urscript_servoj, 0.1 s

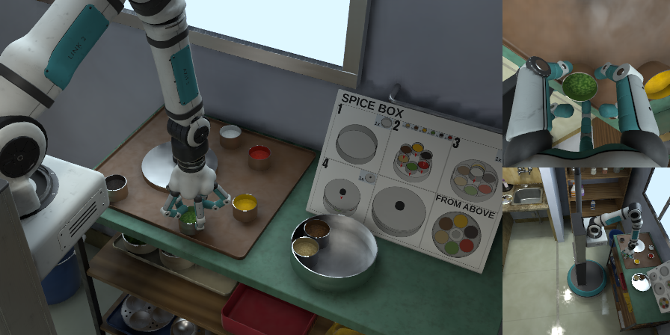R joints 18 48 123 2 8 84, 431 -116 47, 0 0 -100, -22 -97 0, 56, tips 0 -47 147, 33 -11 147, 16 22 108, -20 28 147, -26 -8 108. Torso joints 861. Base. Camera -487 -674 1101, 69 31 -65, 41 -91 0
servoj([0.3081, 0.8440, 2.1514, 0.0272, 0.1422, 1.4623])
rq_move(164)
set_thumb([0.000, -0.047, 0.147])
set_index([0.033, -0.011, 0.147])
set_middle([0.016, 0.022, 0.108])
set_ring([-0.020, 0.028, 0.147])
set_little([-0.026, -0.008, 0.108])
set_torso([0.861])
set_base([0.000, 0.000, 0.0000])

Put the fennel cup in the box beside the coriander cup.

rq_move(170)
set_thumb([0.000, -0.043, 0.147])
set_index([0.029, -0.010, 0.147])
set_ring([-0.016, 0.023, 0.147])
